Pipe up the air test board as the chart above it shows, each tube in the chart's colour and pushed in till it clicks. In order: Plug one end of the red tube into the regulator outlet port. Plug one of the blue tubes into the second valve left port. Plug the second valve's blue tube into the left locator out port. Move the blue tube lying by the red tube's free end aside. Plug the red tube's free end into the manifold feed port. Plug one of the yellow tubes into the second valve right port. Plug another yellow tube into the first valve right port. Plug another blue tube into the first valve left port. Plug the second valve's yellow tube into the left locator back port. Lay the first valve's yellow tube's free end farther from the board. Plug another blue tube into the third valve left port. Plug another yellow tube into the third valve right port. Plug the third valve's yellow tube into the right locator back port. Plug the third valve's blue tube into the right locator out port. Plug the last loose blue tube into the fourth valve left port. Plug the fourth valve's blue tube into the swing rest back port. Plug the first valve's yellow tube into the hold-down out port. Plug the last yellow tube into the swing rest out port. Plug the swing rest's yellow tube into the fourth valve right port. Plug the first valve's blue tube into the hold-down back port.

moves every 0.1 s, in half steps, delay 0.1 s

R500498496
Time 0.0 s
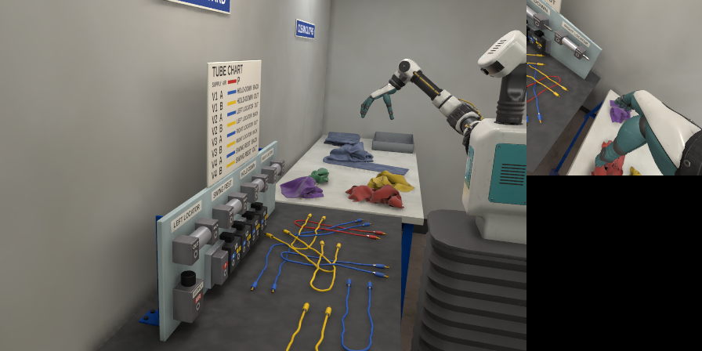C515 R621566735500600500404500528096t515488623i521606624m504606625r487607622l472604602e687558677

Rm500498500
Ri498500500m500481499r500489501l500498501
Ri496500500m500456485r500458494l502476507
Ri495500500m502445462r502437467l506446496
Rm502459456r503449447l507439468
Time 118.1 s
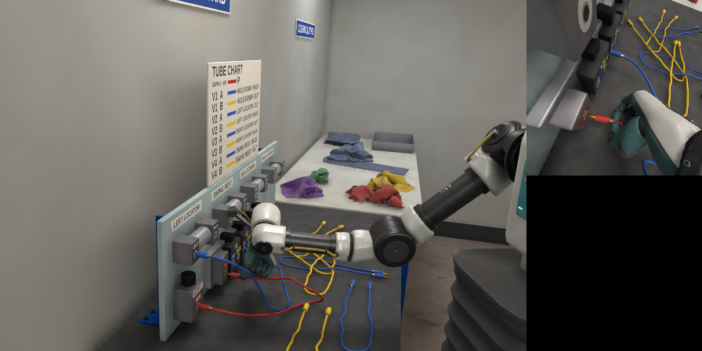C515 R491658540459589482537534586000t517540606i519556607m506545563r490543556l478542551e580609506

R493496501
R493494501t503513492i502488493
Rt503515490i503486491
R491494500t503517489i503484490
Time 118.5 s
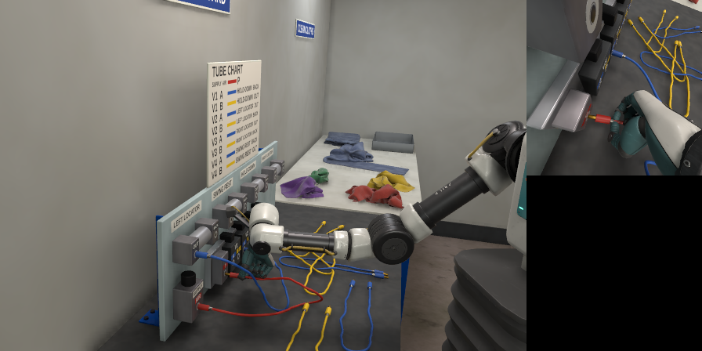C515 R490658540459589483537534586000t517540606i519556607m506545563r490543556l478542551e579608506

Rt504520487i504482488
Rt505522485i505480486
Rt505523482i505478484
hold
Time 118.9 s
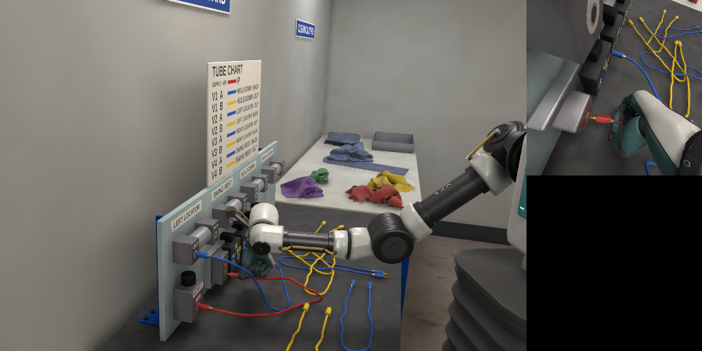C515 R490658540459589483538534586000t517541605i519556607m506545563r490543556l478542551e579608506

Rt505523483
hold
R497494497
R504492495
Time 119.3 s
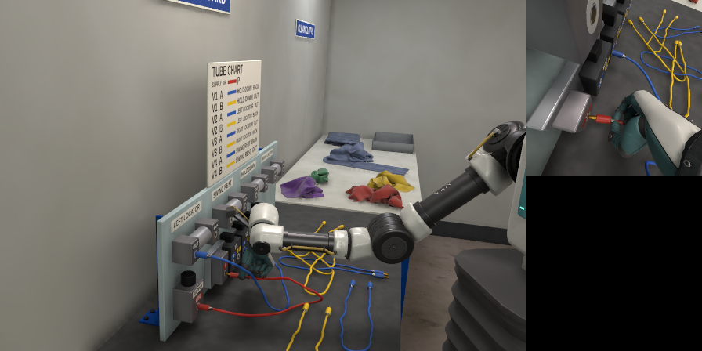C515 R490658540459589483538534586000t517541605i519556607m506545563r490543556l478542551e579608506

R510494493
R511498496
R510500498t504520486i504481488m500500499r500501499
R505500498t503516490i503485491m500500498l500501499
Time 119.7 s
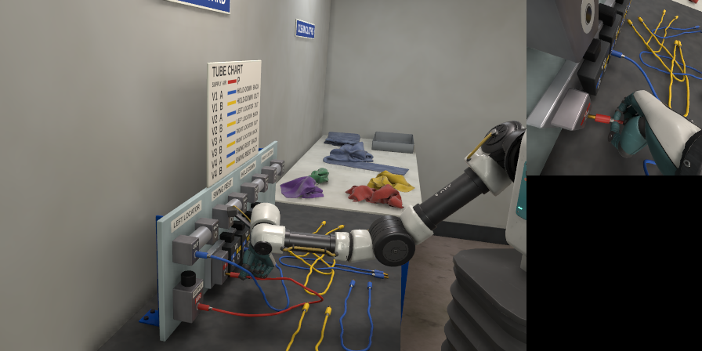C515 R491658540459589482537534586000t517541605i519556607m506545563r490543556l478542551e581610506

R500498500t502512493i502489494
R494496499t502511494
R491496500i502489494m500500501l500500501
R493496501
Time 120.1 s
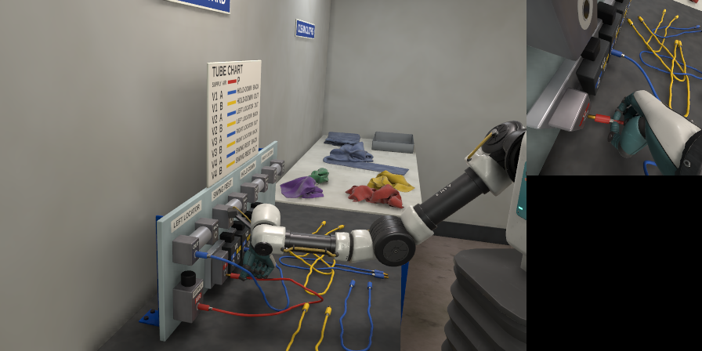C515 R491659540459589482537534586000t517541606i519556607m506545561r490544555l478543550e580609506

Rt503513492i502488493r500500501
R496494500t503515490i503486491
Rt504517488i503483489l501499500
Rt504519487i503482488
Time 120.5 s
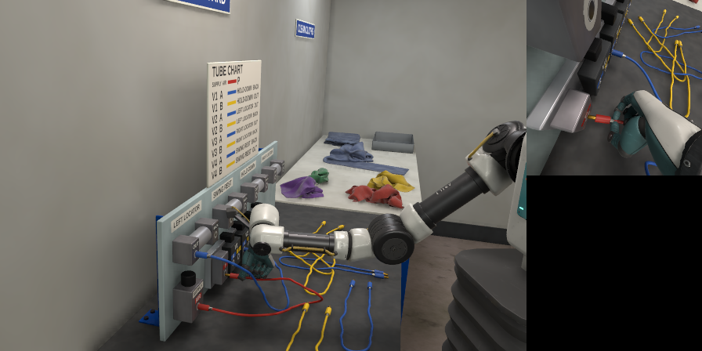C515 R491659540459589483537534586000t517541606i520556607m506545562r490544556l478542551e579608506

Rt504521485i504480486
Rt505523482i505478484
hold
Rt505523483
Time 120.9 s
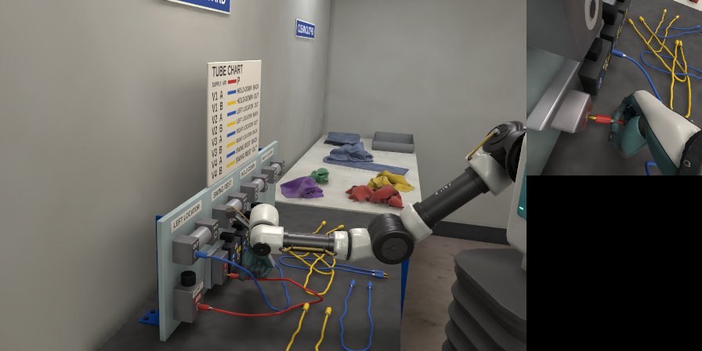C515 R490659540459589483537534586000t517541605i519556607m506545562r490544556l478542550e579608506

hold
R501494498
R506492496
R509492495
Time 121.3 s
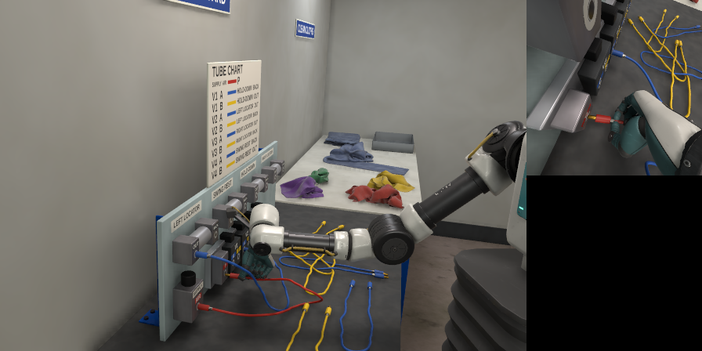C515 R491658540458589483537534586000t517541605i519556607m506545562r490544556l478542550e580609506

R508490497t505521484i505480486
R505490498t504518488i504483489m500500499r499500499l500501500
R503490499t503514492i503487493r499501498l500501499
R497492501t502511494i502489495
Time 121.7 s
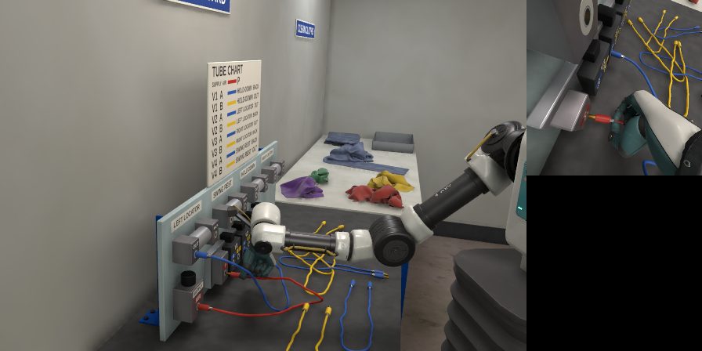C515 R491657540459589482537534586000t517541606i519556607m506545561r490544555l478542550e580610507

R493494501r500500499
R493496501i502489494m500500501r500499501l500500501
R494496499
hold
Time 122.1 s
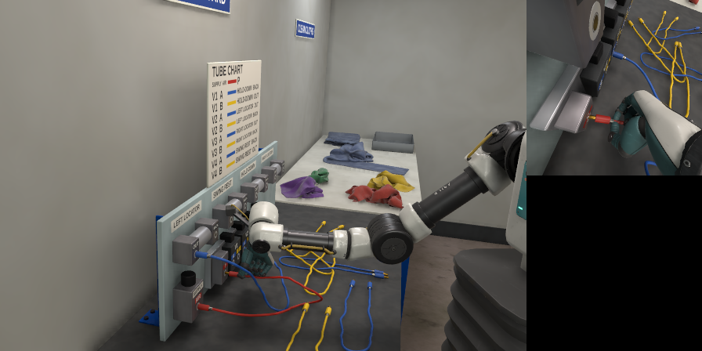C515 R490657541459589482537534586000t516541606i519556608m506545562r490543555l477542550e579608507

R498496499t503513492i503488493
R498496499t503515490i503485491l501499500
Rt504518488i504483489
Rt504520486i504481487
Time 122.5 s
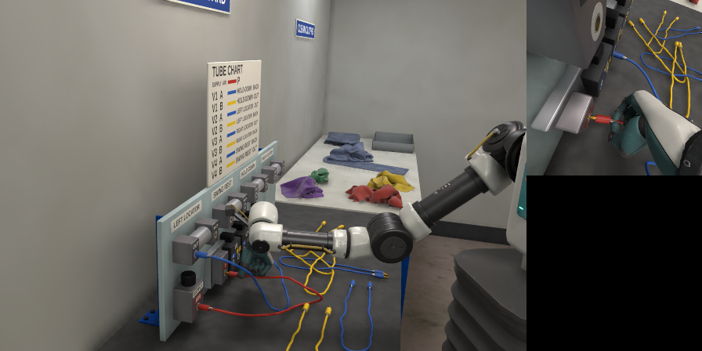C515 R490657541459589482537534586000t516541606i519556607m506545562r490543556l478542550e579608507

Rt505522484i505480485
Rt505524482i505478484
R499494497t505523482
R498494495
